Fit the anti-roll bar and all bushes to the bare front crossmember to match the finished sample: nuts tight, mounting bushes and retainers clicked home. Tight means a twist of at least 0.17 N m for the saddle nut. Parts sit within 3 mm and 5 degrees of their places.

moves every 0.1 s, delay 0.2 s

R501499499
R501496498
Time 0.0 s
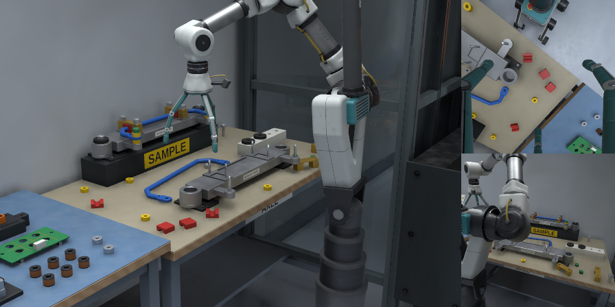C519 R476642699500600500453500412175t500404700i583548700m417548700e541542754

R501488498e498495504
R501478498e498488506
R501471498e497482507
R501470499e496481507
R500474498e494483507
R499482499e493488507
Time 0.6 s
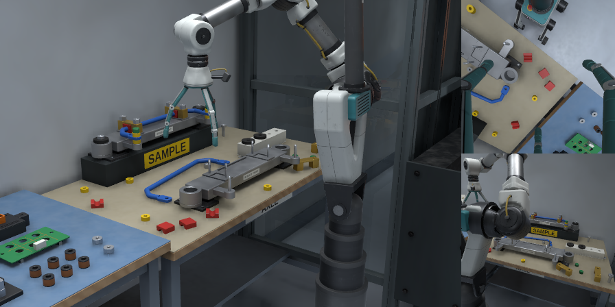C519 R476636699500600500453500412175t500404700i583548700m417548700e541538756

Re493496507
hold
hold
hold
hold
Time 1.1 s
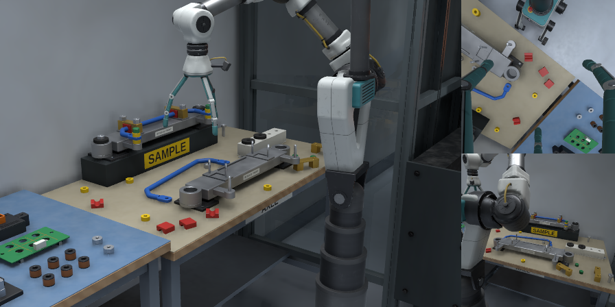C519 R476629699500600500453500412175t500404700i583548700m417548700e539534758

R502499505500497500500t500504500i496498500m504498500
R504499513500493500500t500510500i491495500m508495500
R508499527500485500500t500512500i490494500m510494500
R511499539500478500500t500511500i491494500m510495500
R514499550501473500500t500511500i491495500m510495500
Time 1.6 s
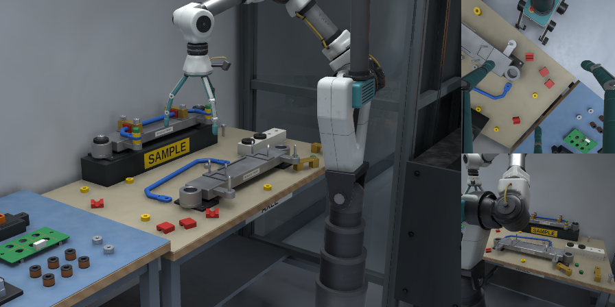C519 R476629700500600500456500410169t500409700i579545700m421545700e540534760

R515499556501470500500t500511500i490495500m510495500
R516499558501469500500t500511500i490495500m509494500
R516499558500468500500t500511500i490494500m509494500
R516498558500468500500t500511500i491494500m509494500
R516499558501469500500t500511500i490494500m510494500
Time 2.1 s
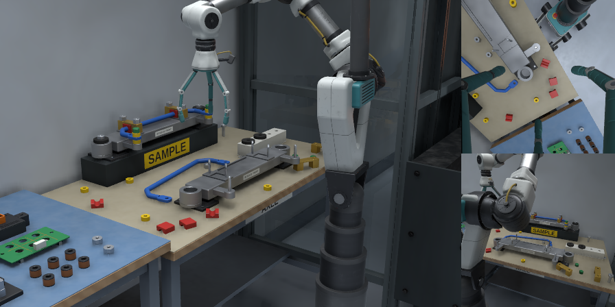C519 R481629721500600500492500400132t500428700i563537700m437537700e545536780

R515499558501469500500t500511500i490494500m510495500
R516499557501469499500t500511500i490494500m510494500e527517543
R515499557501468499500t500511500i490494500m510494500
R516499558501468500500t500512500i490494500m510494500
R516499558501468500500t500504500i497498500m504498500
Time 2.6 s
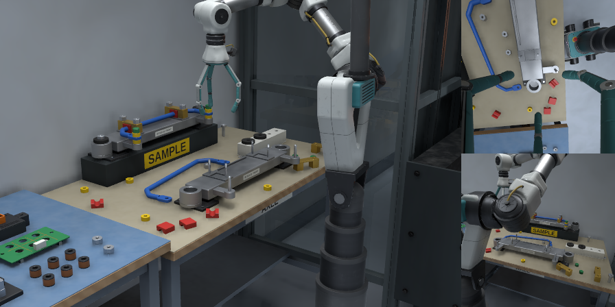C519 R486629746499600499537500407097t500446700i548527700m452528700e556543802

R516499558501468500500t500511498i487493498m513492498
R515499558501468500500t500502500i498499500m502499500
R515498558501468500500t500505499i494497499m506497499e532521528
R515498558501468500500t500499501i502501501m498501501
R516498558501468500500
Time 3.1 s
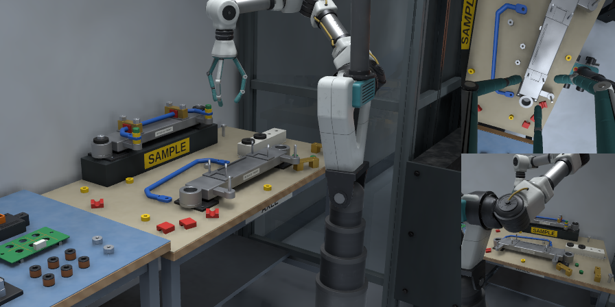C519 R492629771500600499575500434065t500461699i533519699m467519699e569552818

R516499557501468500500
R516500558501469500500
R515503558501470500500e528521517
R516508558501473500500e527521515
R515519557501478499500e525522514
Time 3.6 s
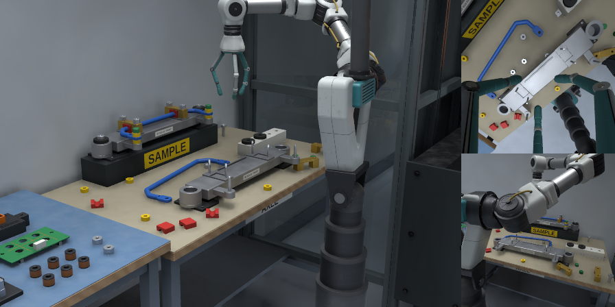C519 R498629796499600499597501474068t500459700i535520700m465520700e582561828

R515530554501485500500
R513541551501492500500
R513548548501496500500
R513550546
R512551545
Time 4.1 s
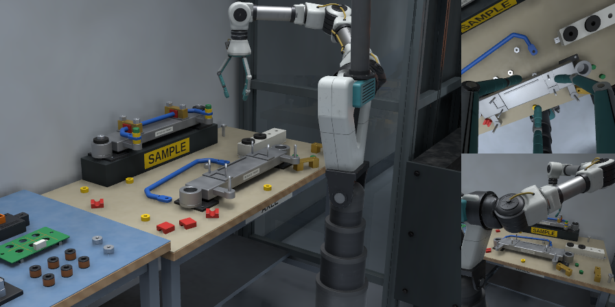C519 R504638821500600499600500503068t500459700i535520700m465520700e592571834

R512551544e513523507
R512551545
R512551545
R513550545e507531507
R512549543
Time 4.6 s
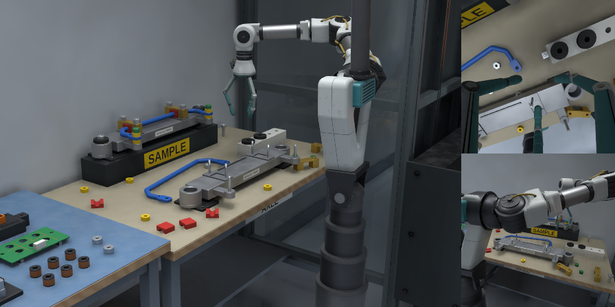C519 R508660840500600499600500505068t500459700i535520700m465520700e597581838

R512545540
R509536531
R506524522
R503512511
R502504504
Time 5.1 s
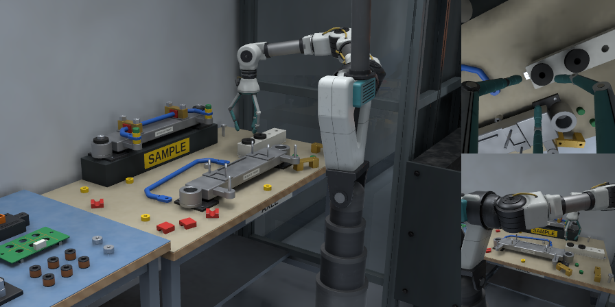C519 R513680859500600499600500505068t500459700i535520700m465520700e599592840

hold
hold
hold
hold
hold
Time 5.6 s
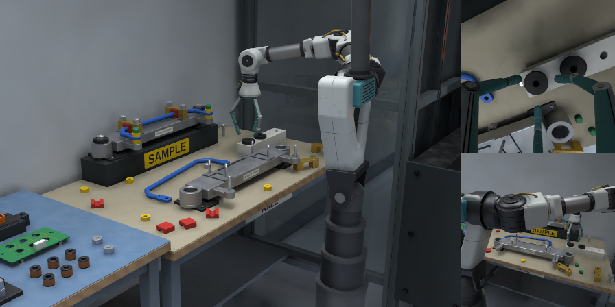C519 R513684862500600500600500505068t500459700i535520700m465520700e599593841

R500497497
hold
R501497497
hold
R501498498
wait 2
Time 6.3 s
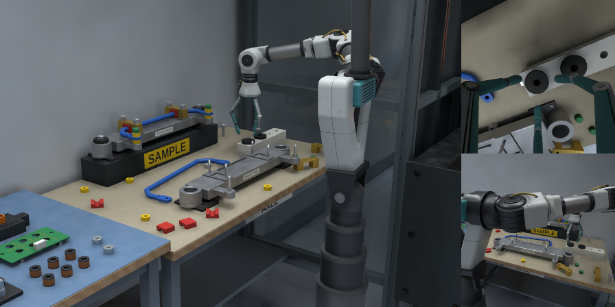C519 R513683862500600500600500505068t500459700i535520700m465520700e599593841

R499503498
R499508499
R498514499
R498517499
R499517498
R500514498
R500508498
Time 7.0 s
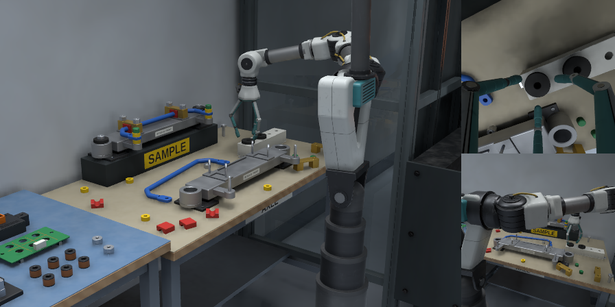C519 R513687862500600500600500504068t500459700i535520700m465520700e598595841

hold
hold
Rt500503500i497499500m503499500
Rt500509500i492496500m508496500
Rt500502500i499499500m501499500
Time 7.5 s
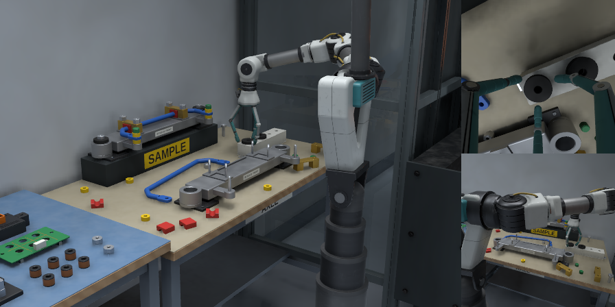C519 R512691861500600500600500505068t500460700i535520700m465520700e597596841

Rt500506498i492495498m508495498
Rt500503500i498499500m502499500
Ri496498500m504498500
Rt500498501i497498501m503499501
Rt500504499i493496499m507496499
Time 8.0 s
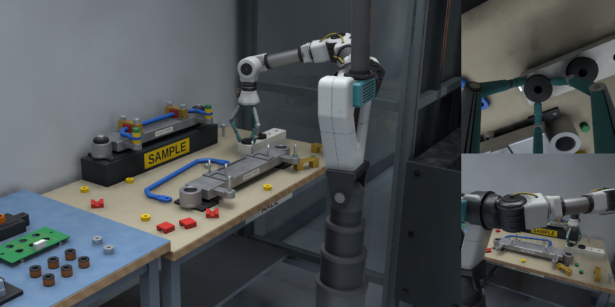C519 R512691861500600500600500505052t500468699i528516699m472516699e597596841

Rt500512497i484491496m515491496
Rt500520495i476486492m524486492
hold
Ri477486492
Rm522488492
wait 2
R500491499
R500482499
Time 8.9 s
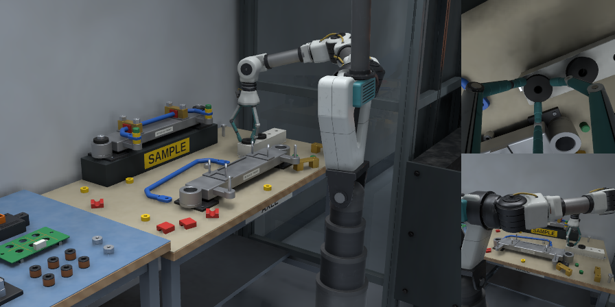C519 R512692861500600500600500505046t500469699i526515699m475514699e597596841

R501471498
R503464496
R509462493e511489499
R515465488e517491499
R524474483e528493498
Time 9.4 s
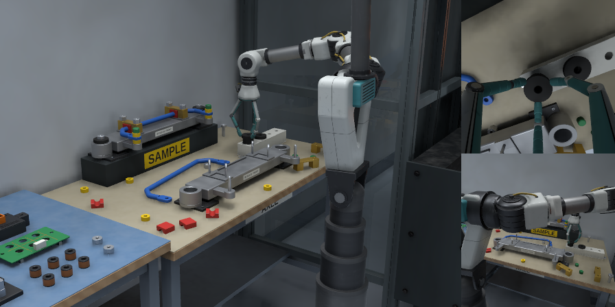C519 R513684861500600500600500505046t500469699i526515699m475514699e599594841

R532484477e535500498
R543493471500501499500i477485492m522489493e546510497
R550497465e553517495
R554502462e556522492
R552505464e554523489
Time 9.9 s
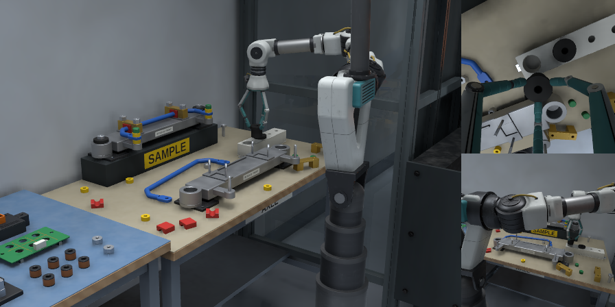C519 R523675855499600501600501504046t500469699i526515699m476514699e611592840

R541507471e542520490
R529506479
R515503488
hold
R502499497
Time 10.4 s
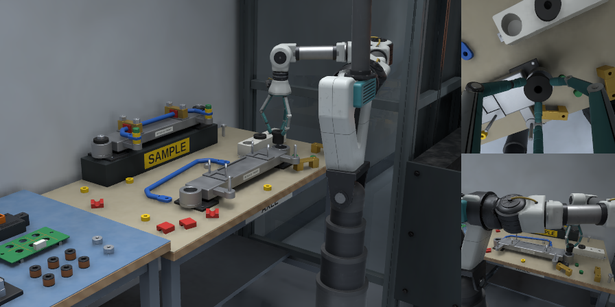C519 R542677842499600501600500504046t500469699i526515699m476514699e631600837

hold
hold
R500503498
R500508498
R500511498
R501512498
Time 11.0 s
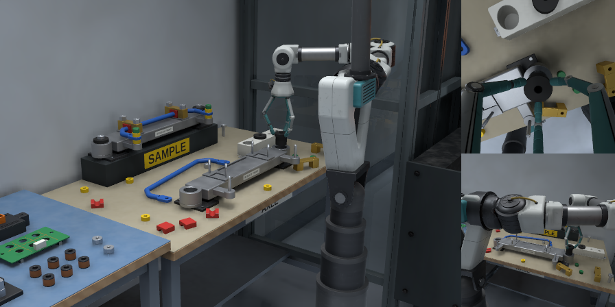C519 R544678841500600500600500504046t500469699i526515699m476514699e633601836

R501515498
R501519498
R500519499i476486492
R500515499
R500508499
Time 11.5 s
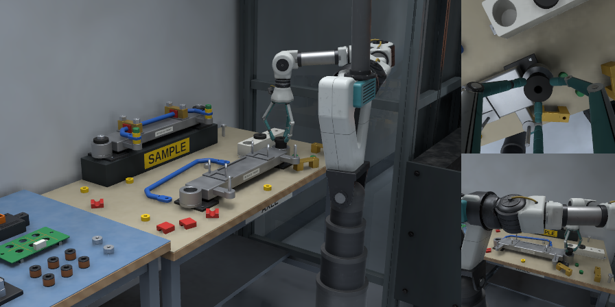C519 R544684841500600500600500504046t500469699i526515699m476514699e632602837

hold
hold
hold
Rt500521494i471483489m527486490
Rt500532489i458476481m540478482
Rt500534488i457475479m542477481
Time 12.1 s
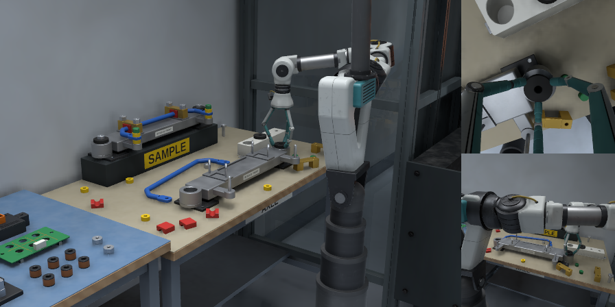C519 R544689841500600500600500504046t500469699i526515699m476514699e632602837

Ri456474478m543476480
R501501498i456473478
R501503498
R501506498t500533489i455472478m544476480
R501508498t500534488m544476479
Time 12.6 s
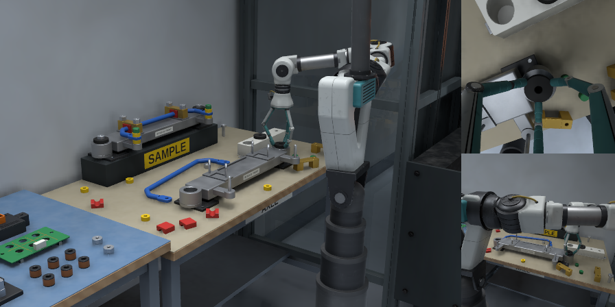C519 R544689841500600500600500504045t500471698i525516699m476515699e632602837

R501511499i454471477
R501512499i455472478m544475479
R501512499t500535488i454472478m544473479
hold
R502511499
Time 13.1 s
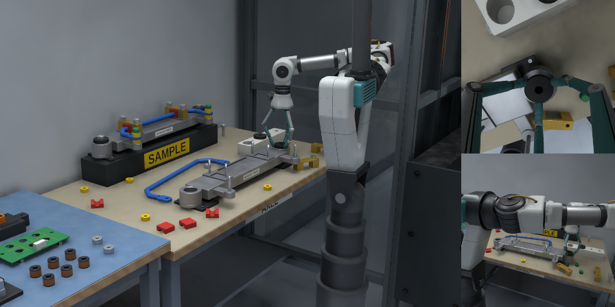C519 R544690841500600501600500504045t500472697i526516698m477515698e631602837

R502510499
R502506499
R502502499
R502497499
R502494498
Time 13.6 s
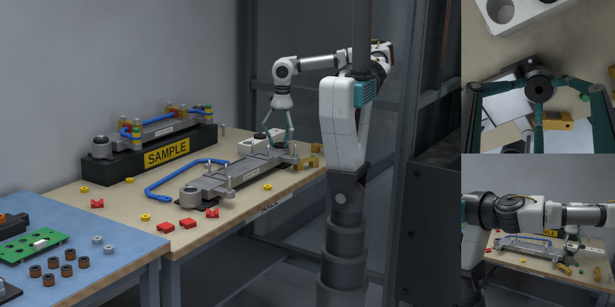C519 R544690841500600501600500504045t500472697i526517698m477515698e631602837

R502493498
hold
hold
hold
R501496498
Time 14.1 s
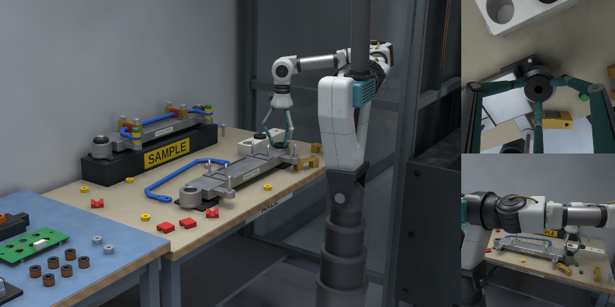C519 R544689841501600500600499504045t500471698i525516699m477514698e632603837

R501499498t500528491i464479485m535480485
Rt500510498i487492497m512493497
Rt500499500i501500500m499500500
Rt500499500i501501500m499501500
Rt500499500i501501500m499501500
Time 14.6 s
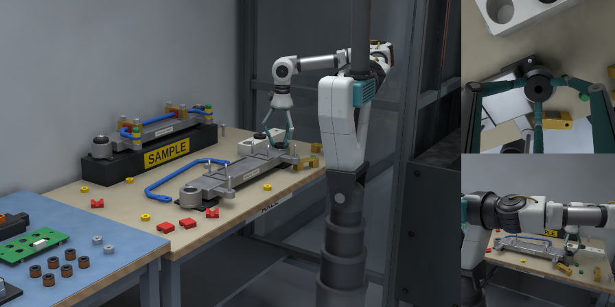C519 R544689841500600500600500504047t500470698i526516699m476515699e632603837

Rt500499500i501501500m499501500
Rt500496500i504502500m495503500
Rt500494501i504502500m494503500
Rm494503500
Rt500498501
Rm498501501
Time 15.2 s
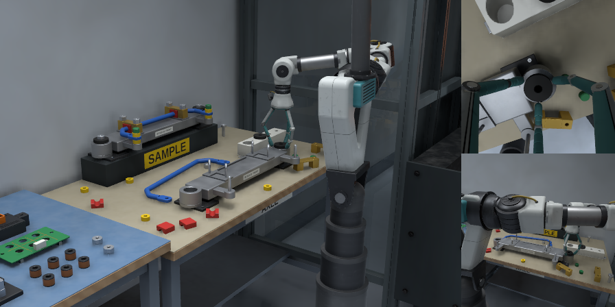C519 R544689841500600500600500504060t500463699i531519699m470518699e632603837

Rm499500501
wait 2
R500492499
R501485499t500502501i498499501m503498500
R504478501t500508501i494496501m507496500
R509476503t500502500i499499500m501499500
R517481508t500511498i486492497m514492497
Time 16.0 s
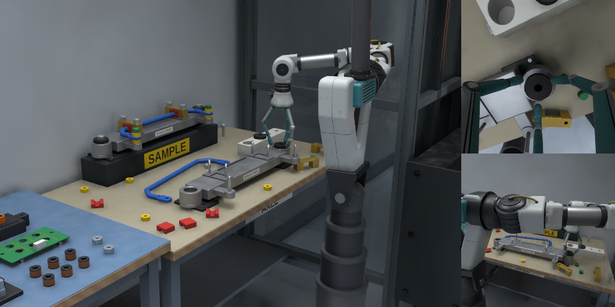C519 R544687841500600500600500504060t500463700i531519700m468518700e632603837

R526488512t500503500i498498500m502499500
R539495519t500505500i497498500m504498500
R549498525t500506499i493496499m507496499
R557499530t500521494i474485491m526485491
R560499531500499500500t500504499i495497499m505497499
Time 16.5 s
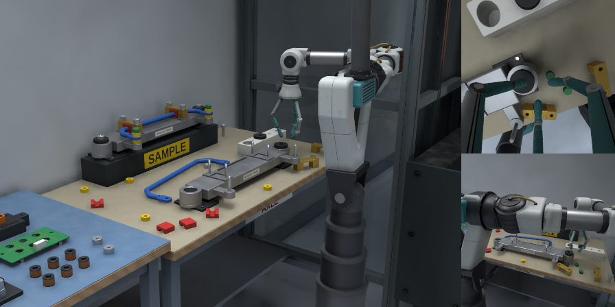C519 R554681846500600500600500504043t500472699i524514699m476514699e640606834

R561499532t500493502i509505503m491505503
R561499531t500487504e535522473
R562500532e529521475
R561503531e526518476
R557507530e521515479
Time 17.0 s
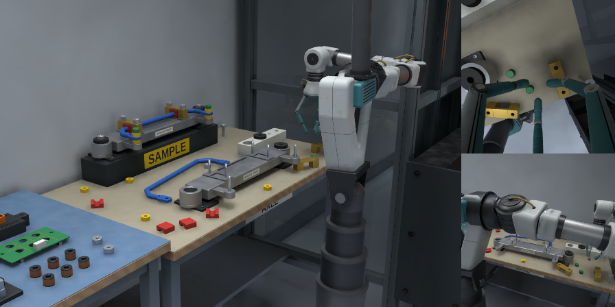C519 R578681861499600500600501505038t500474699i522512699m478512699e658615823

R552510527
R541510521
R528508514
R515505507
R506501502
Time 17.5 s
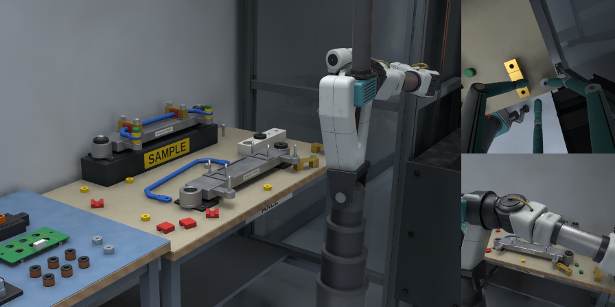C519 R600685873499600499600501505040t500474699i523513700m477513700e667621815

hold
hold
hold
R500503498
R500507498
R500513498
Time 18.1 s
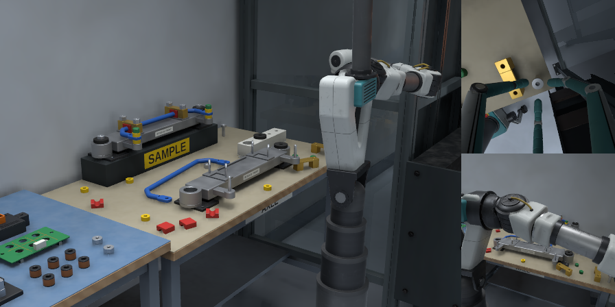C519 R602686874500600500600500505040t500474699i523513700m477513700e668621813

R499515499
R500515499e499505500
R500513499e499505500
hold
hold
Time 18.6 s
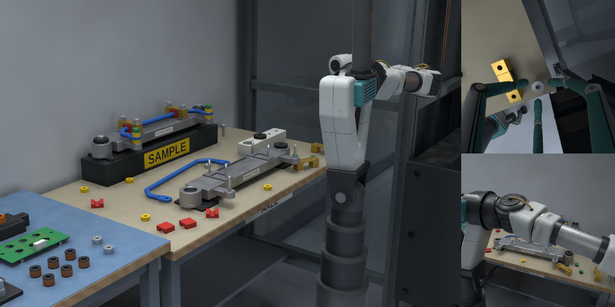C519 R602691874500600500600500505040t500474699i523513700m477513700e668622813

hold
Rt500503500i497499500m503499500
Rt500505500i496498500m504498500
Rt500505500i496498500m504497500
Rt500505500i496497500m504497500
Rt500505500i496497500m504497500
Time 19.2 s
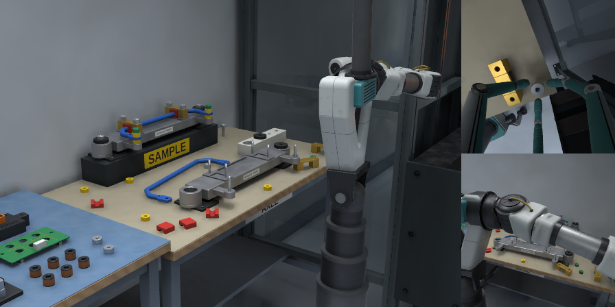C519 R602693874500600500600500505035t500476699i521512700m479512700e668623813

Rt500505500i496497500m505498500
Rt500505500i496498500m505498500
Rt500501500i499500500m501500500
Rt500510497i486492495m513492495
Rt500520492i474485488m525485488
